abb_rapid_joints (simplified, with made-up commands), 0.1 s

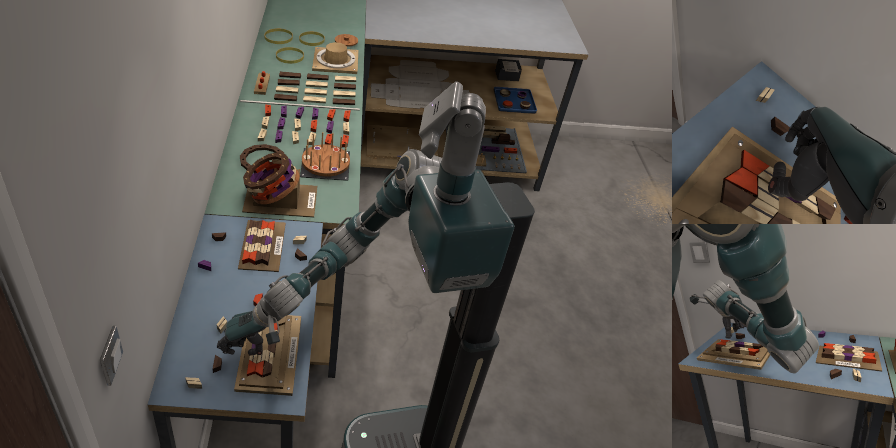R joints 23 17 -46 102 -2 -85 58, 525 -19 45, 1 3 -100, 98 -19 0, 19, tips 17 23 107, 17 70 108, 6 43 71, -10 40 61, -22 40 56. Torso joints 826. Base. Camera 570 1023 1433, -18 -72 -67, -98 20 5
MoveAbsJ [23.5,16.7,-45.6,102.2,-2.0,-84.8,58.0], v10, fine, tool0;
g_MoveTo 18.6;
Set_thumb [17.3,23.1,106.9];
Set_index [16.8,70.4,108.0];
Set_middle [6.3,43.0,70.8];
Set_ring [-9.8,40.0,61.1];
Set_little [-21.6,39.8,56.0];
Set_torso [825.5];
Set_base [0.0,0.0,0.0];

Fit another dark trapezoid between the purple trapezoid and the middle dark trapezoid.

MoveAbsJ [27.8,14.9,-45.7,93.1,-0.9,-80.3,56.1], v400, fine, tool0;
g_MoveTo 18.7;
Set_thumb [17.2,23.4,107.0];
Set_index [16.9,70.7,108.1];
Set_middle [6.3,44.0,73.8];
Set_ring [-9.8,40.0,65.0];
Set_little [-21.9,40.4,57.2];
Set_base [-0.1,0.1,0.0];
